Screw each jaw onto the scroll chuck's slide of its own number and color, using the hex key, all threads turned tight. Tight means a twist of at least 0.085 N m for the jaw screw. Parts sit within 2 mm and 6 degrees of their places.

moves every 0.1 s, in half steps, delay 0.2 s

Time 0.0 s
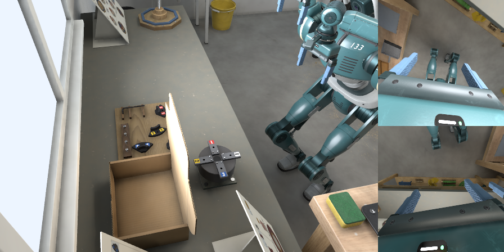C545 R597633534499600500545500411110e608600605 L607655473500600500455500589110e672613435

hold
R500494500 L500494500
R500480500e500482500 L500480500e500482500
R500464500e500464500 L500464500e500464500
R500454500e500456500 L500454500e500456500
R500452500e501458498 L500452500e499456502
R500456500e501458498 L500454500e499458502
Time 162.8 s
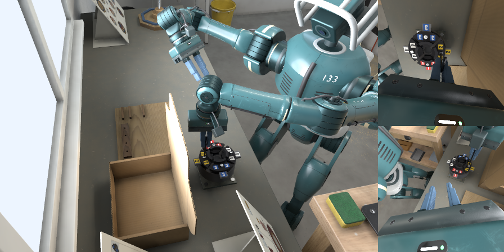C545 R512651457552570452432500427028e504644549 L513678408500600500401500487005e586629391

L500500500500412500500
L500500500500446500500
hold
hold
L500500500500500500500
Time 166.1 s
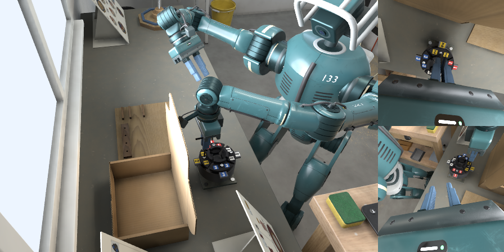C545 R511651457552570452432500427028e504644549 L513680409500600500474500597005e586632390

L501500498499408502500
L500500500499404502500
L499498497500404500500
L499500497500406500500
L500500500499406502500
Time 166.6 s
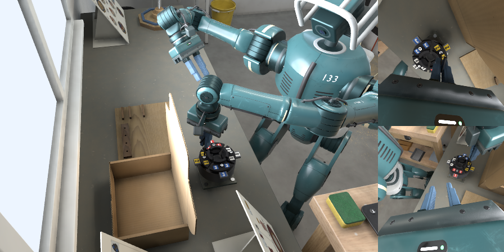C545 R512651457552570452432500427028e504644549 L513678408500600500412500547005e586630391

L502500501499406502500
L503500499500406500500
L501500498502404501500
L500500500500412500500
L500500500500446500500
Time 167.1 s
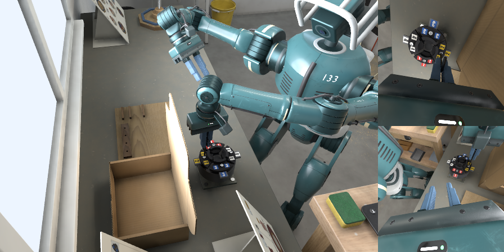C545 R512651457552570452432500427028e504644549 L513678408500600500408500460005e586629391

L499500502500480500500
hold
hold
L500506500
L500512500
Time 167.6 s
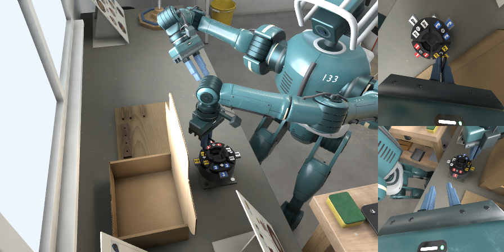C545 R512651457552570452432500427028e504644549 L513678408500600500433500425005e586628391

L500514500
L500510500500506500500
L500506500500536500500
L500504500500568500500
L500502500500586500500
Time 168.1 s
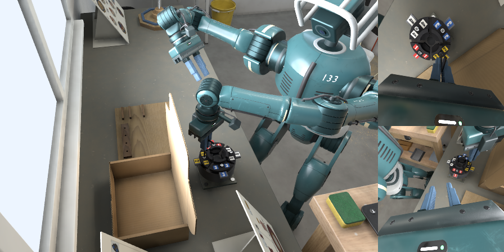C545 R512651457552570452432500427028e504644549 L513681408500600500432500427005e586629391

L500502500501594498500
L499502502501598498500
L499502502500598500500
L499502502500598500500
L499502502500598500500
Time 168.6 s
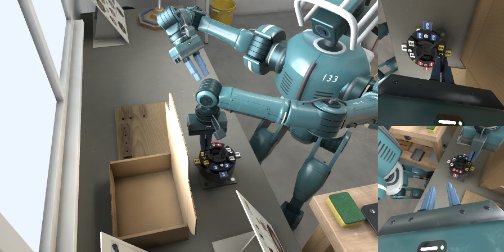C545 R512651457552570452432500427028e504644549 L513681408500600500400500497005e586631390

L499502502501596498500
L499502502501596498500
L499502502501598498500
L501502503502590501500
L501502503502556501500
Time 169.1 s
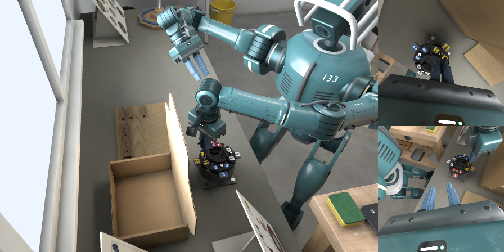C545 R512651457552570452432500427028e504644549 L513681408500600499438501578005e585633390

hold
hold
hold
L499490502501496498500
L499482502501486498500
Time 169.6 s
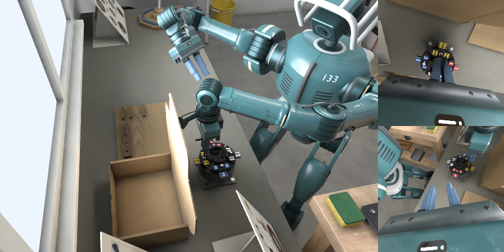C545 R512651457552570452432500427028e504644549 L513681408500600499477500597005e586633390

L499482502502458501500
L501494498501430503500
L499500497499414502500e502488501
L499500497500408500500
L500498500500406500500
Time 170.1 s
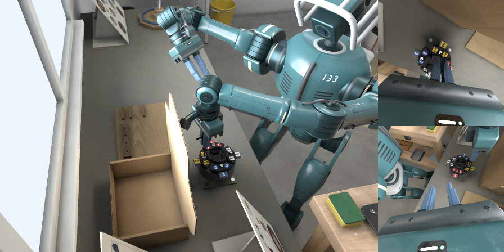C545 R512651457552570452432500427028e504644549 L513678409500600500448500586005e586632390

L501500498500404500500
L501500498499404502500
L500500500499406502500
L500500500500406500500
L500500500500404500500
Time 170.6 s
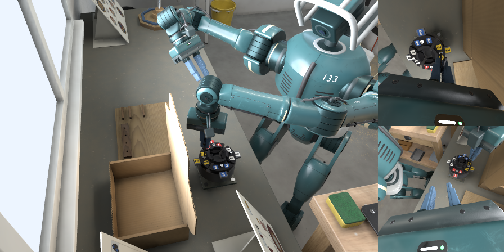C545 R512651457552570452432500427028e504644549 L513678408500600500401500513005e586630391

L501500498500404500500
L503500499500412500500
L500500500499444502500
hold
L500498500500498500500
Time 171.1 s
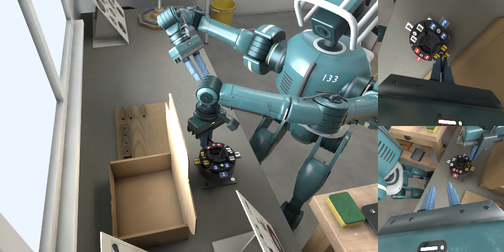C545 R512651457552570452432500427028e504644549 L513678408500600500427500432005e586628391

hold
L500500500
L500506500
L500512500
L500514500
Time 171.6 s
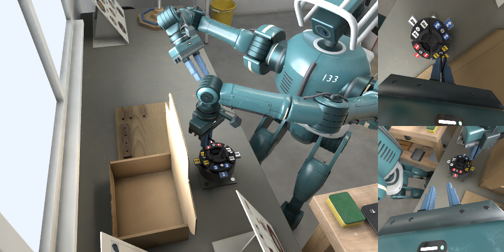C545 R512651457552570452432500427028e504644549 L513678408500600500433500426005e586628391

L500512500500504500500
L500506500500534500500
L500502500500568500500
L500500500501588498500
L500500500501596498500
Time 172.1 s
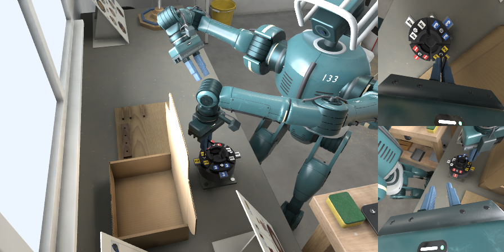C545 R512651457552570452432500427028e504644549 L513681408500600500425500434005e586629390

L500500500500596500500
L500500500500598500500
L500500500500598500500
L499500502500596500500
L499500502500596500500
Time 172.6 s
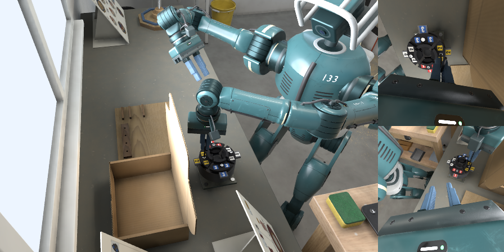C545 R512651457552570452432500427028e504644549 L513681408500600500401500516005e586631390

L499500502501598498500
L499500502501596498500
L501500503500592500500
L501500503500556500500
L501500503500520500500
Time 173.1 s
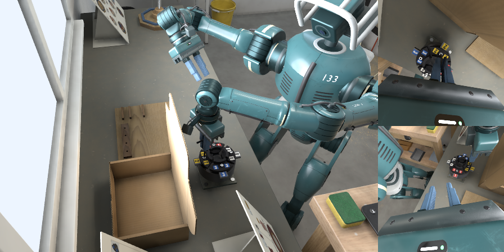C545 R512651457552570452432500427028e504644549 L513681408500600500453500588005e585633390

hold
hold
L500490500503494499500
L500480500503486499500
L500484500500458500500
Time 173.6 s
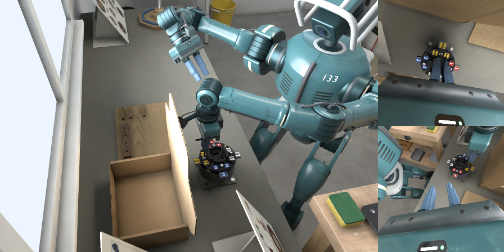C545 R512651457552570452432500427028e504644549 L513681408500600499477501597005e586633390

L500496500499430502500e501484503
L498500499499412502500
L499498497500402500500
L501500498502400501500
L501500498499406502500
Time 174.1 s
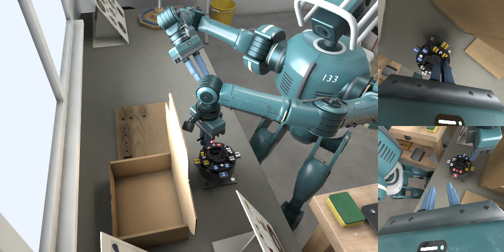C545 R512651457552570452432500427028e504644549 L513678408500600500435500576005e586630391

L500500500500444500500
L499500502500482500500
L500500500
L501498498500500500500
L501500498
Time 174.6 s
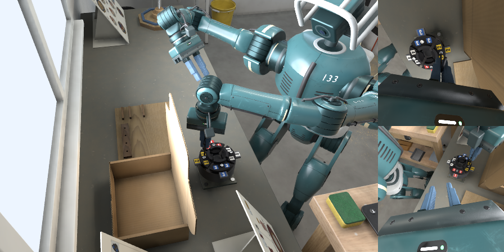C545 R512651457552570452432500427028e504644549 L513678408500600500402500522005e586630391

L500506500
L500512500
L500514500
L500512500500506500500
L500506500500536500500
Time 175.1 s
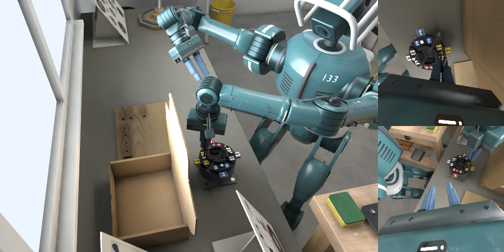C545 R512651457552570452432500427028e504644549 L513679408500600500402500522005e586630391

L500502500500564500500
L500502500500556500500
L500502500500536500500
L500502500500530500500
L499502502500530500500
